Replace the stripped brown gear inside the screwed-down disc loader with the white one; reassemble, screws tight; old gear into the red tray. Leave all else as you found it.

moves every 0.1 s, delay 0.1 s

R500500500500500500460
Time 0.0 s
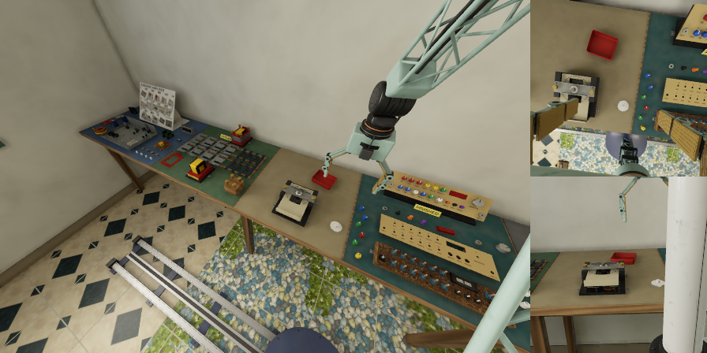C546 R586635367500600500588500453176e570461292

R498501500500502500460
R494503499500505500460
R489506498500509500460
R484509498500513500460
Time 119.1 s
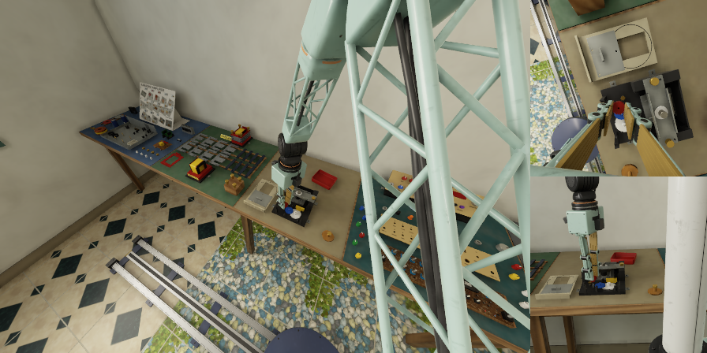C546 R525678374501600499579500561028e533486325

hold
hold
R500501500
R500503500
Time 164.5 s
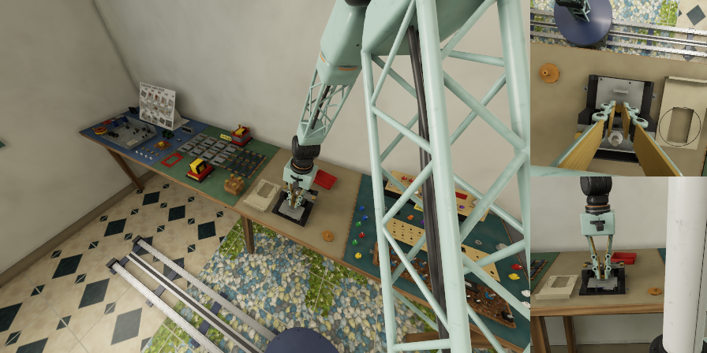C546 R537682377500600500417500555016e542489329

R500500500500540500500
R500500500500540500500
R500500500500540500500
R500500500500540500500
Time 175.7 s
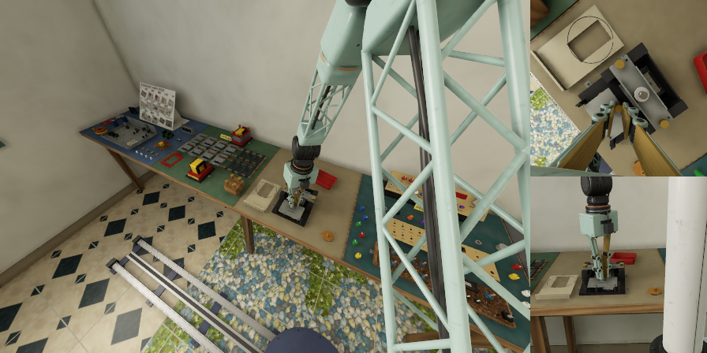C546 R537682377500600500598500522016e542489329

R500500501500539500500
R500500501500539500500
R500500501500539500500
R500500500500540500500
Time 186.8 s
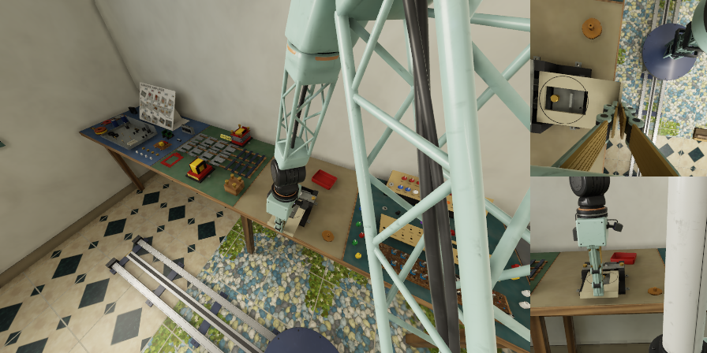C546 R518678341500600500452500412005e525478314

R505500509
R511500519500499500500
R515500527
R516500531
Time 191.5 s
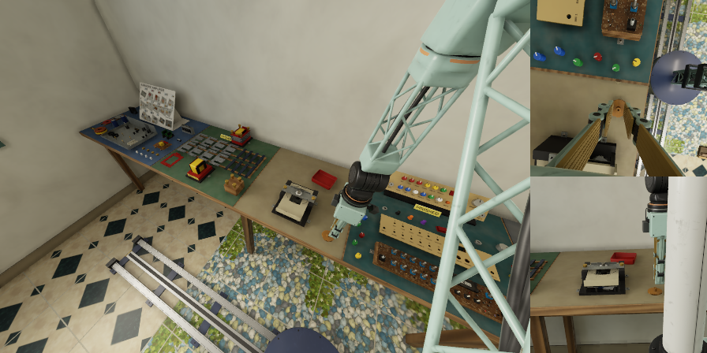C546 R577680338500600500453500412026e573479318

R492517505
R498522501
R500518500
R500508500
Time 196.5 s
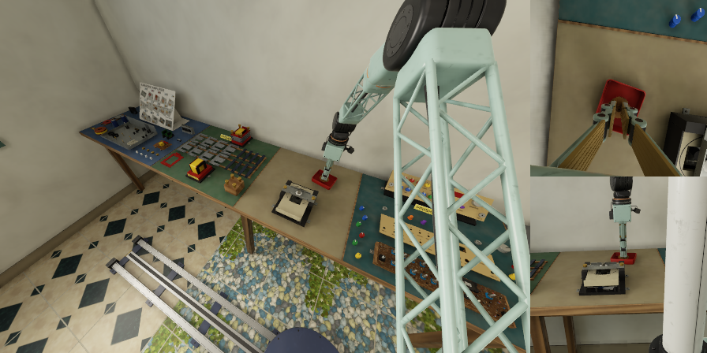C546 R588686426500600500453500412013e576514348

R500501500
hold
hold
hold
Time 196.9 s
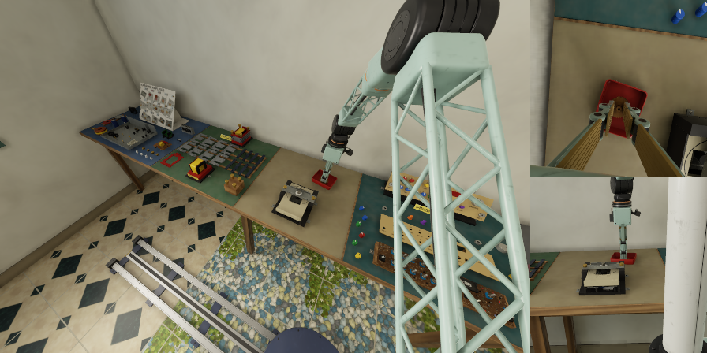C546 R588688426500600501452500412023e576515348

hold
R500493500
R500484500
R500473499
R500465499
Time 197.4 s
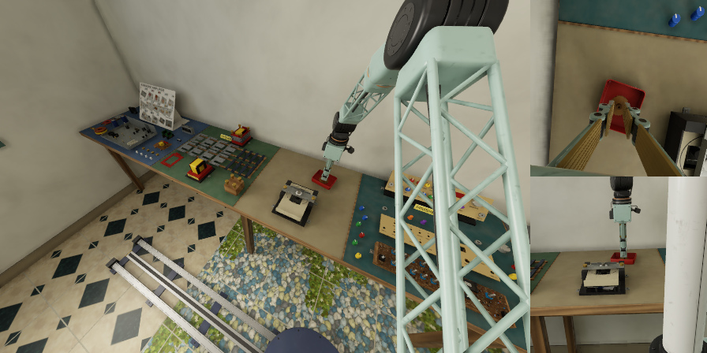C546 R588683426500600501452501412023e576513347

R499456494
R497453486
R495461473
R493471462499500500537
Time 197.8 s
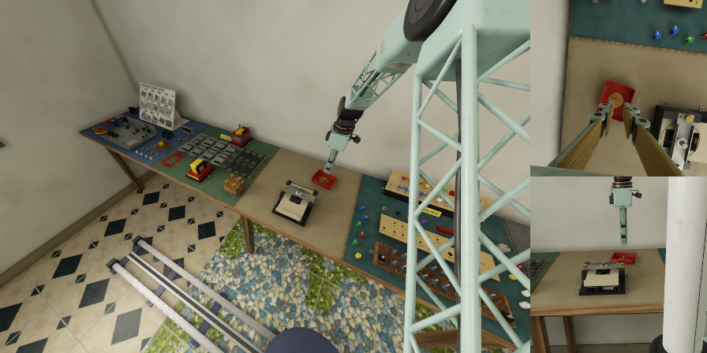C546 R587664422500600502452502412023e574500338

R492483456
R491490455
R493496465
R496498477
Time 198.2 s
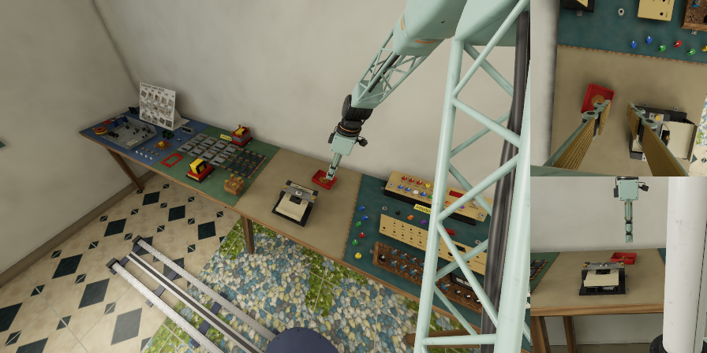C546 R584657404500600503452502412050e572485325

R498500489
hold
hold
hold
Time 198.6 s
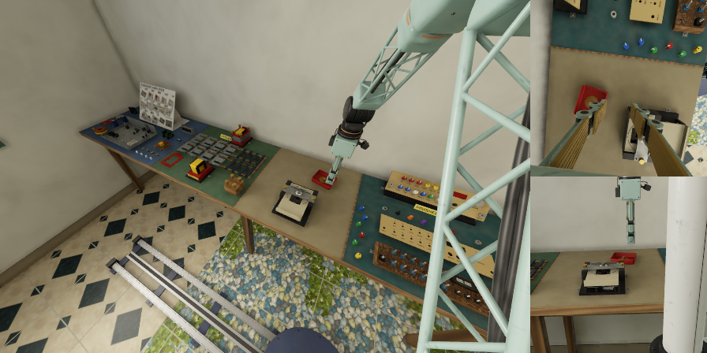C546 R583657399500600501452501412060e571482322

hold
hold
hold
hold
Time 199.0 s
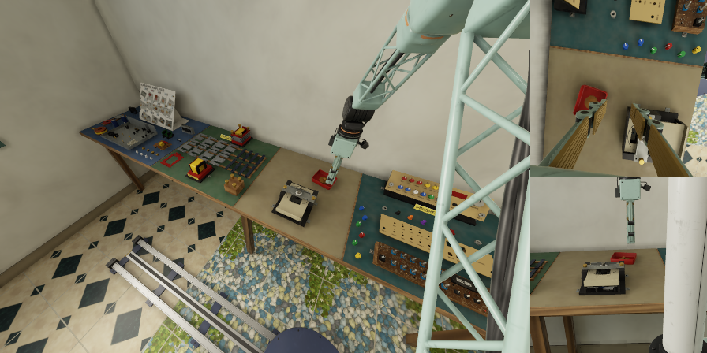C546 R583657399500600501452500412060e571483322

hold
hold
hold
hold
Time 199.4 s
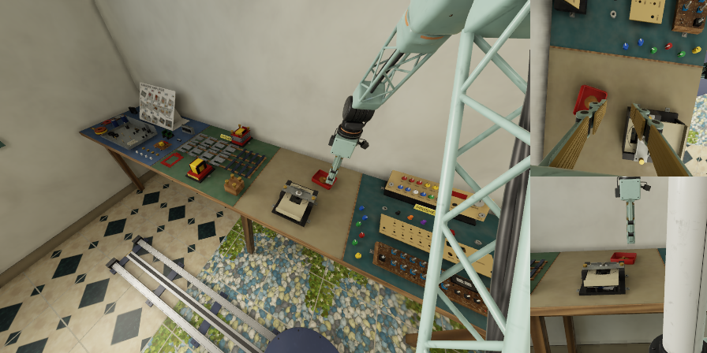C546 R583657399500600500452500412060e571483322

hold
hold
hold
hold
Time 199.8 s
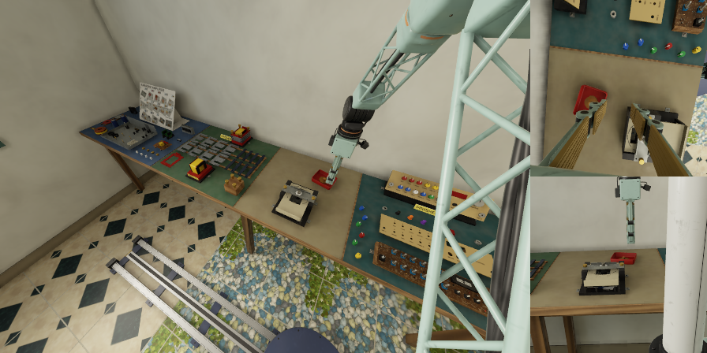C546 R583657399500600500452500412060e571483322

done
